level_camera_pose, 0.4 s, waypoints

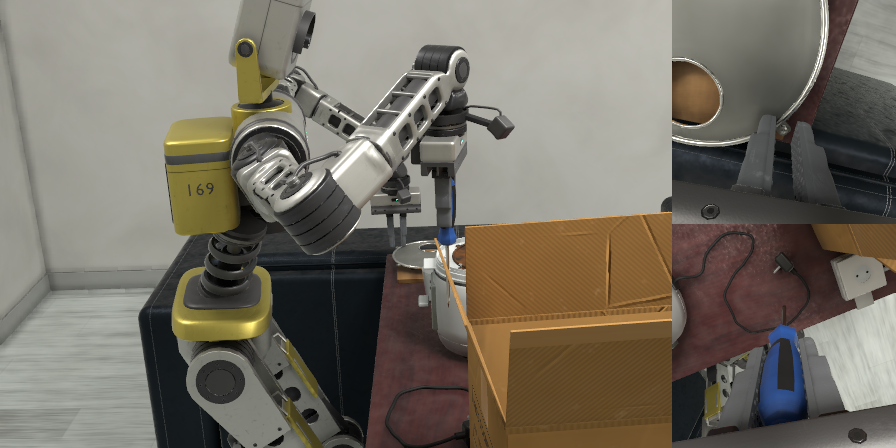R 126 454 1302, 0 100 0, -27 0 -96, 24. L 88 776 2063, 0 100 0, -100 0 5, 14. Base. Camera 817, -2 33 94, 100 7 0
R532613575500600500473500404024 L522694766500600500400500505014 B500500500

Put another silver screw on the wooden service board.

R532613575500600500473500404000 L522690766
